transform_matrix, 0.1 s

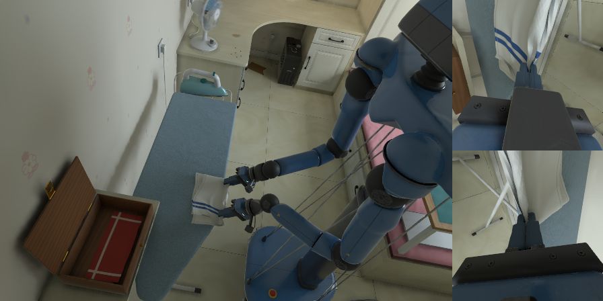R 461 -100 890, 75 1 -66, 66 1 75, 5. L 461 66 892, 75 0 -66, -66 -1 -75, 4. Base. Camera 512 717 2036, -1 -66 -75, -98 -13 14
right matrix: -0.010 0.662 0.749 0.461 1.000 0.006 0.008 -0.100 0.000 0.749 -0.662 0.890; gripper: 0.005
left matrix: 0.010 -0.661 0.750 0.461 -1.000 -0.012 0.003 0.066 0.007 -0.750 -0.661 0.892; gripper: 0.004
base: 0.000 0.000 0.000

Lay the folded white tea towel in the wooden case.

right matrix: -0.009 0.665 0.746 0.468 1.000 0.006 0.008 -0.100 0.001 0.747 -0.665 0.908; gripper: 0.003
left matrix: 0.011 -0.666 0.745 0.468 -1.000 -0.011 0.005 0.068 0.005 -0.745 -0.667 0.908; gripper: 0.002
